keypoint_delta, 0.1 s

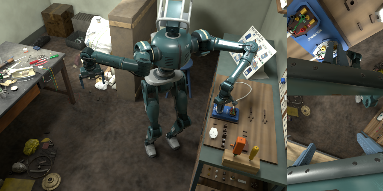R -301 908 1049, 0 100 0, 94 0 35, 110. L 511 1173 1082, 0 100 -1, -92 0 -38, 10. Base. Camera 1253, 0 69 72, 100 0 0

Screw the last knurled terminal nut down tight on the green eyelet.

R500500500 L499500499502501516498501487 B500500500
